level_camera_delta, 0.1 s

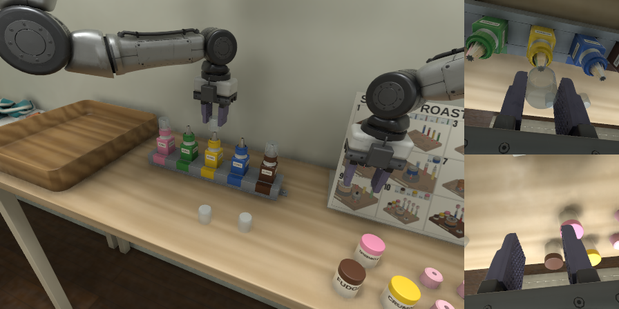R 274 273 390, 0 100 0, 94 0 -33, 42. L -30 244 592, 0 100 0, 93 0 -37, 31. Base. Camera 422, 3 51 86, 100 -6 0

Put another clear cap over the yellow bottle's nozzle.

R500500500 L499506505500500500498 B500500500
